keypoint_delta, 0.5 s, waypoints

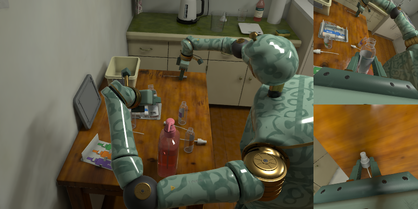R 154 845 1382, -14 99 3, -19 1 -98, 25. L -8 586 795, 49 56 66, 87 -35 -35, 37. Base. Camera 1618, 1 60 80, 100 -1 0

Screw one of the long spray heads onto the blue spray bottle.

R499477497496500491502499499 L500500500496502502504498498 B500500500
